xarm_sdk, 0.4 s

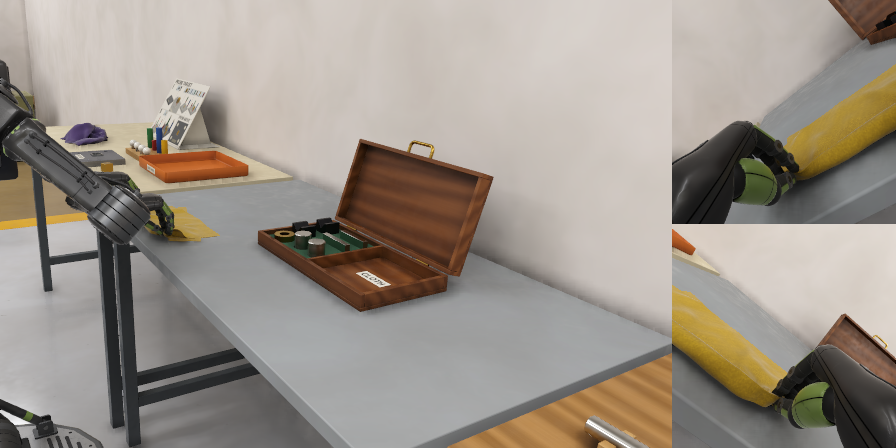R 414 -67 27, 50 5 -87, 86 10 50, 0, tips 12 43 124, 21 53 126, 3 52 126, -13 52 122, -29 54 110. L 411 178 26, 49 0 -87, -87 0 -49, 0, tips 16 -44 124, 26 -53 126, 4 -53 125, -13 -52 122, -29 -54 110. Base. Camera -63 -1556 522, 53 79 -29, 84 -55 4
right.set_servo_cartesian([414.5, -66.8, 27.4, 150.1, 0.5, 96.4])
right.set_gripper_position(0)
right.move_thumb(12.3, 42.5, 124.2)
right.move_index(20.9, 53.1, 126.1)
right.move_middle(3.0, 52.4, 125.6)
right.move_ring(-12.9, 51.6, 122.3)
right.move_little(-28.9, 53.9, 110.0)
left.set_servo_cartesian([410.9, 178.2, 25.6, -150.5, -0.3, -90.0])
left.set_gripper_position(0)
left.move_thumb(16.3, -43.6, 123.5)
left.move_index(25.8, -53.2, 125.8)
left.move_middle(4.4, -53.1, 124.6)
left.move_ring(-13.0, -52.2, 121.8)
left.move_little(-28.9, -54.2, 109.9)
base.move(0.0, 0.0, 0.0)

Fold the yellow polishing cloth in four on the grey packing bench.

right.set_servo_cartesian([415.2, -67.1, 27.5, 150.2, 0.4, 96.4])
right.set_gripper_position(318)
right.move_thumb(14.7, 22.6, 124.2)
right.move_index(21.0, 71.0, 125.7)
right.move_middle(4.4, 70.7, 125.2)
right.move_ring(-12.6, 69.7, 122.0)
right.move_little(-27.5, 72.4, 109.6)
left.set_servo_cartesian([411.5, 178.1, 25.6, -150.5, -0.2, -90.0])
left.set_gripper_position(296)
left.move_thumb(15.3, -23.0, 123.9)
left.move_index(20.9, -70.4, 125.0)
left.move_middle(4.2, -69.8, 124.8)
left.move_ring(-12.3, -69.9, 121.9)
left.move_little(-27.5, -71.8, 109.3)
base.move(0.0, 0.1, 0.0)
